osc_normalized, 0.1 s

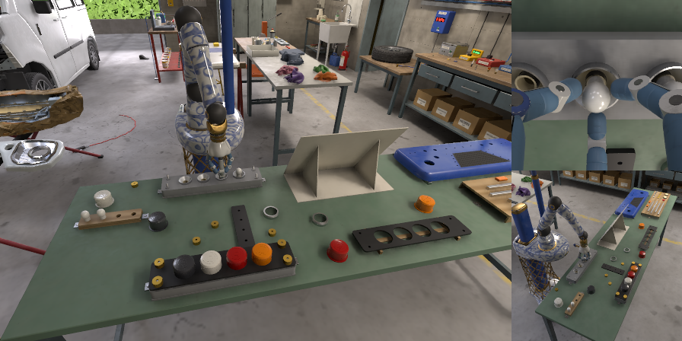R 405 55 69, -1 2 -100, 49 87 1, 29, tips 0 -23 146, 19 11 146, -19 11 146. Base. Camera 1321 2 700, -81 17 -57, 20 98 1

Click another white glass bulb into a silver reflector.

[-0.002, -0.008, 0.065, 0.000, 0.000, 0.000, 0.55, 0.000, 0.000, 0.000, 0.000, 0.000, 0.000, -0.002, 0.001, 0.006, 0.000, 0.000, 0.000]
